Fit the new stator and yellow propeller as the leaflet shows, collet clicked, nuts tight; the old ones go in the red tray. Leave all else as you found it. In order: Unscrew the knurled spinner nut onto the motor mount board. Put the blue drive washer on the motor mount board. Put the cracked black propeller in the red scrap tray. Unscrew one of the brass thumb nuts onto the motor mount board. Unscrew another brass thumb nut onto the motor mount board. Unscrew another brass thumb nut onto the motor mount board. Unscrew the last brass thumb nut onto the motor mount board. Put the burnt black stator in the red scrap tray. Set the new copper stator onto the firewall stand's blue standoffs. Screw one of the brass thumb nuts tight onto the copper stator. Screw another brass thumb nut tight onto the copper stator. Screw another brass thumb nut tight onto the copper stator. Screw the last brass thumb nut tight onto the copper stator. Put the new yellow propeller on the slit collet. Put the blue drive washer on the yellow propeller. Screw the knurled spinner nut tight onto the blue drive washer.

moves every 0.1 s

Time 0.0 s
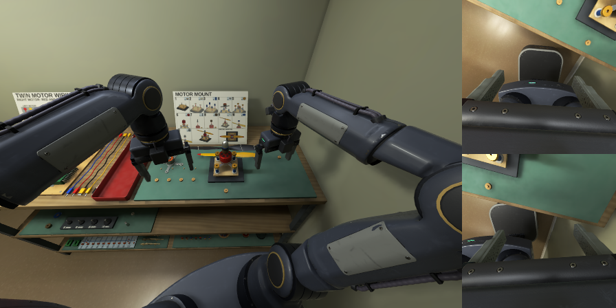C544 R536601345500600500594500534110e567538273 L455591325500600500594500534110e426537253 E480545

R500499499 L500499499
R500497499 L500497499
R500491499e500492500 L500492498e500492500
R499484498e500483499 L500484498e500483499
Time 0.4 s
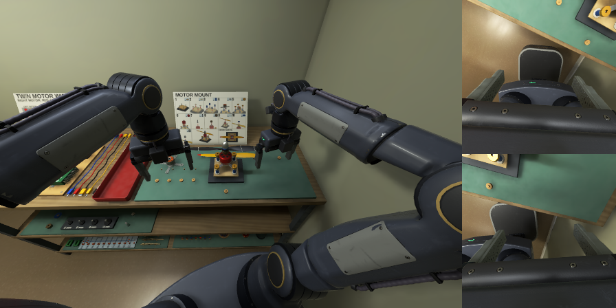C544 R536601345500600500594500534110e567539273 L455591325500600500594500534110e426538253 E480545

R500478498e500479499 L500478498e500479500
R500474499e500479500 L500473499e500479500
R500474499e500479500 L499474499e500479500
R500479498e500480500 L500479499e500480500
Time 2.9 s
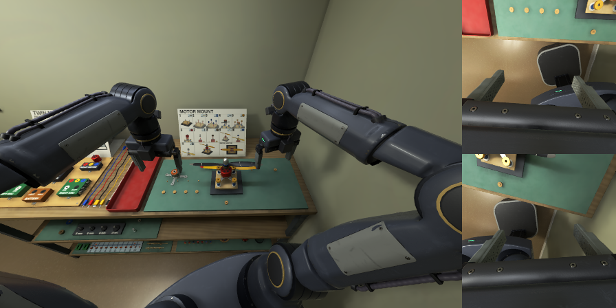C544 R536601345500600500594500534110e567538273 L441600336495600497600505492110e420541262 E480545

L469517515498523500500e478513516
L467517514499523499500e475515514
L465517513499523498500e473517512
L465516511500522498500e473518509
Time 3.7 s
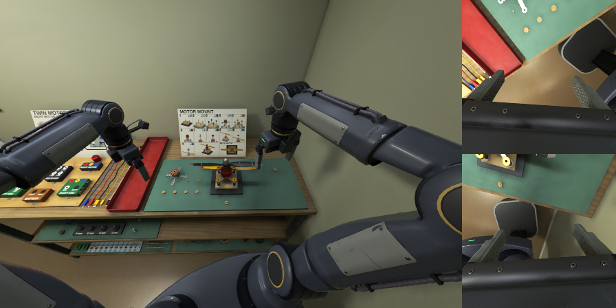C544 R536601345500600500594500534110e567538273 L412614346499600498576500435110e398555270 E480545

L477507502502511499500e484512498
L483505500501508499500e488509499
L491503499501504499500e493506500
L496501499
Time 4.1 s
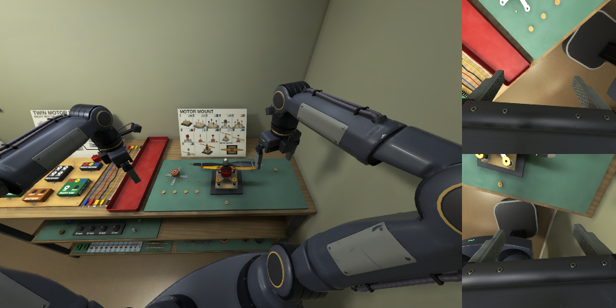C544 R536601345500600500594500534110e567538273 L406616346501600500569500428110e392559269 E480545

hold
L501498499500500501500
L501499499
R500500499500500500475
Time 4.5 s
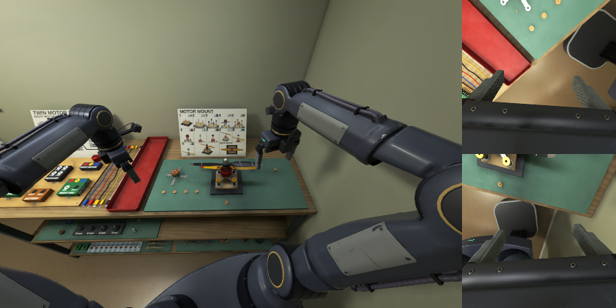C544 R536601345500600500594500534110e567538273 L406616346500600500569500428110e392559269 E480545

R494504504502498502500
R484511512505494504500
R472518520509490506500
R461524525512488509500
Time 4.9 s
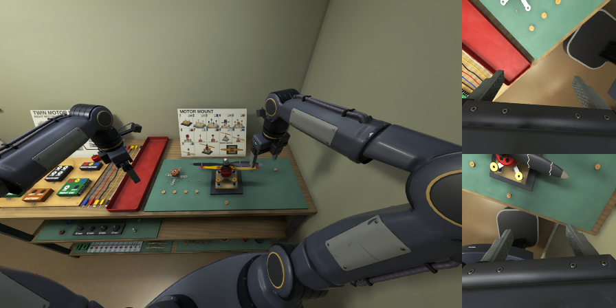C544 R527608352492599509590503544085e567538276 L406616346500600500569500428110e392559269 E480545

R454526525513487511500
R450524523514486512500
R446522519516485514500
R444520515516485515500
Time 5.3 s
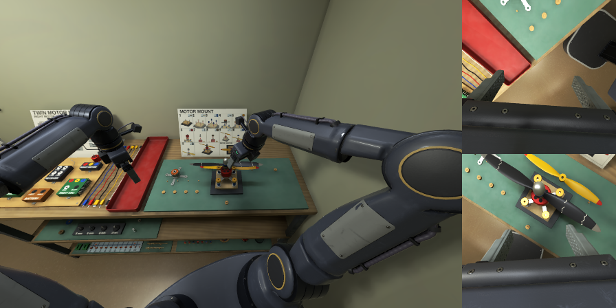C544 R507617361474594524579507561085e566539285 L406616346500600500569500428110e393559269 E480545

R441517511517486516500
R439513506518487517500
R437509500519488520500
R438504494520489521500
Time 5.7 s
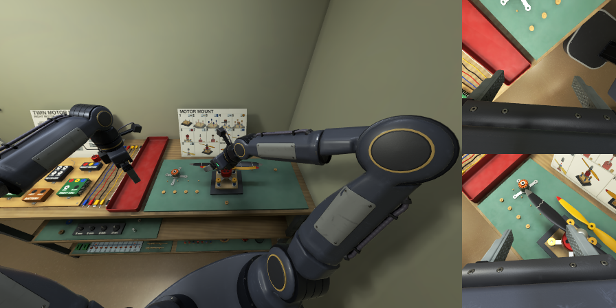C544 R477624364442571539562507578085e563541296 L406616346500600500569500428110e393559269 E480545

R440498486522490524500
R445490479522492525500
R458486477520495523500
R475486480515498519500
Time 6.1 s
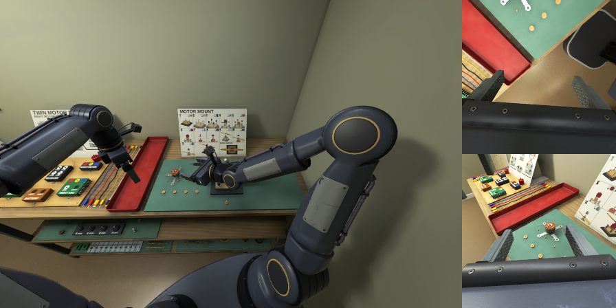C544 R456620356420534549552500585085e556544308 L406616346500600500569500428110e393559269 E480545

R489490487509499512500
hold
R500499498501500501500
R500499499
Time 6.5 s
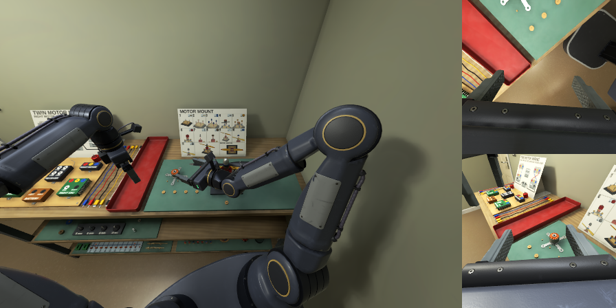C544 R454619354418526550552500585085e553545312 L406616346500600500569500428110e393559269 E480545

hold
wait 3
R501499498
hold
hold
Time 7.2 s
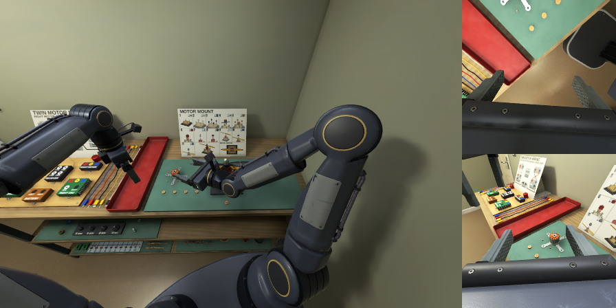C544 R454619354418526550552500585085e554545312 L406616346500600500569500428110e393559269 E480545

R501499499
B500501496
B500504487
B500507476
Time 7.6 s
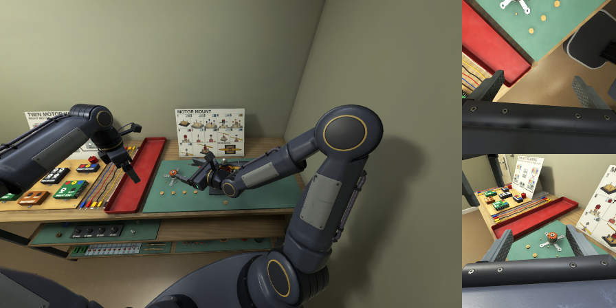C544 R454618354418526550552500585085e553545311 L406616346500600500569500428110e392559269 E480545

B501511465
B501514454
B501516445
B501518438
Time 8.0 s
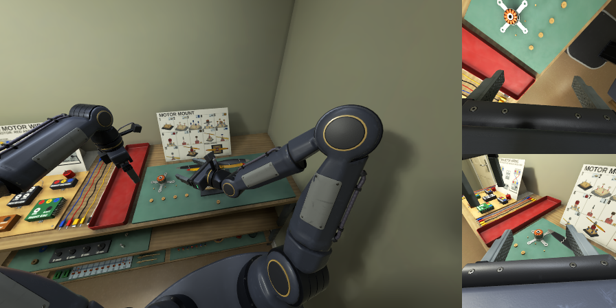C544 R455618354418526550552500585085e553545313 L406616346500600500569500428110e393559267 E480545

B502520431
B502522427
B502522426
B502522424
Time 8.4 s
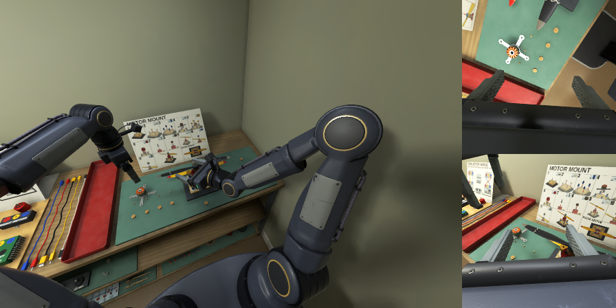C544 R455619354418526550552500585085e554545312 L406616346500600500569500428110e393559269 E480545

B502522424
B502521429
B502520433
B502518439
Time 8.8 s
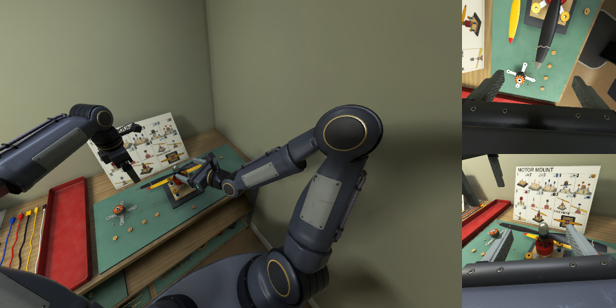C544 R455618354418526550552500585085e554545312 L406616346500600500569500428110e393559269 E480545

B501515448
B500513458
L501499499 B500510469
B501506479
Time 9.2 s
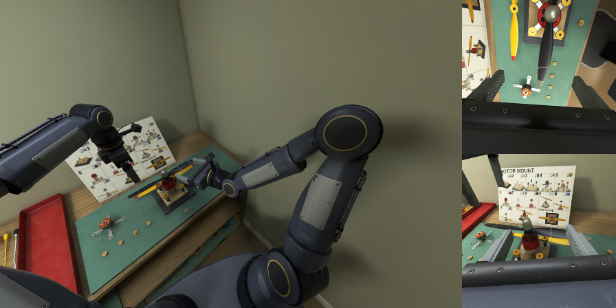C544 R455618354418526550552500585085e554545312 L406616346500600500569500428110e393559268 E480545

B501503490
hold
hold
E501500
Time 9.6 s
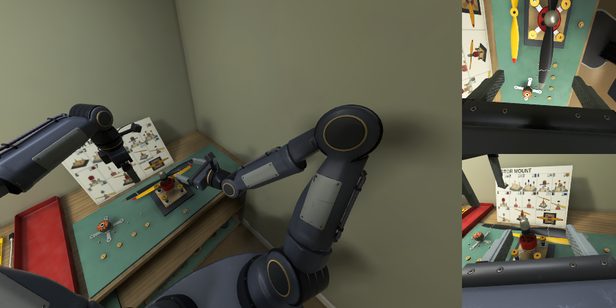C544 R455618354418526550552500585085e554545311 L406616346500600500569500428110e393559269 E480545

E514502
E542507
E576514
E604519
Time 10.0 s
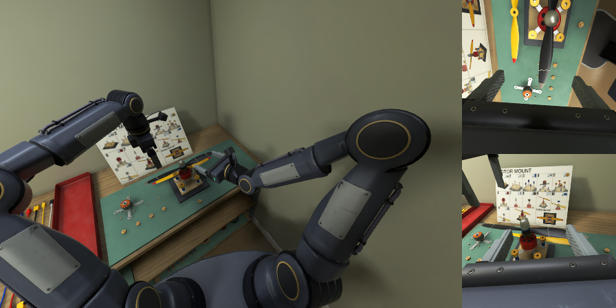C546 R479618361429526566568500573085e568544299 L430615363500600500553500415110e402558290 E492547

E616521
E610519
E584515
E550509
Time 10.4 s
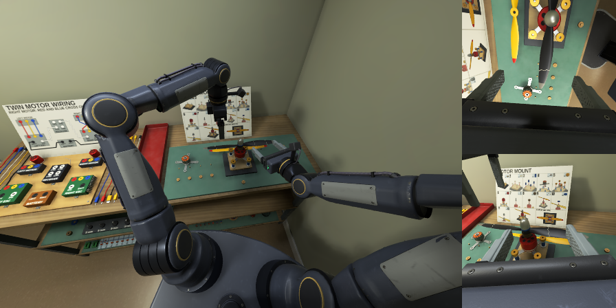C551 R536617358465526590593500537085e589543264 L493614381500600500512500401110e435557327 E517551

hold
hold
hold
hold
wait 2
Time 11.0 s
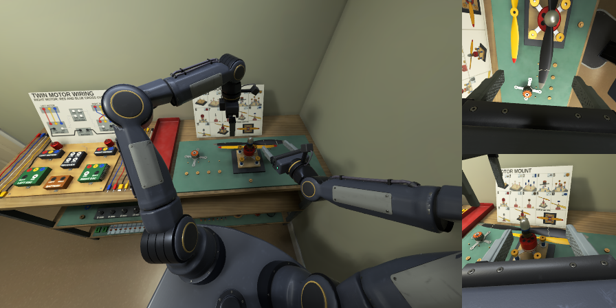C551 R542617356469526592595500532085e591543260 L500614382500600500507500400110e440557331 E520552

R495510502 L505499498500511500460
R489523505 L511499497500523500460
R484535509 L517500498500534500460
R479543510 L521501497500544500500
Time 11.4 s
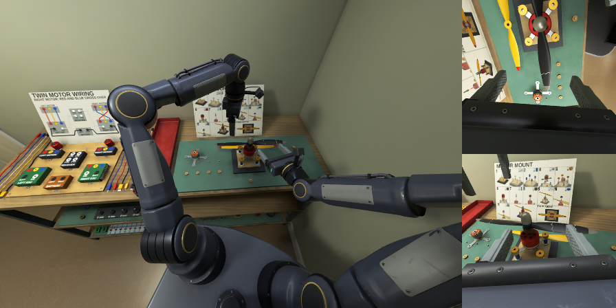C551 R538626358469526592595500532085e591548273 L504614381500600500475500403096e442559333 E520552

R477547511 L523502496500549500460e512514516
R479544510 L523503495500549500460e512515516
R483535507 L523506495500551500470e513515515
R489522504 L521509496501550500500e513515514
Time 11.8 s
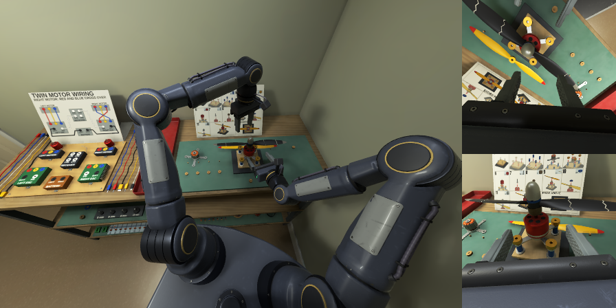C552 R530644363469526592595500532085e587564296 L513616380500600500421500439058e447565339 E520552

R494511501500499500500 L519512496500550500500e511517513
L515515497500547500500e509517512
L511518497500546500500e505517511
L507519498500544500500e501516510
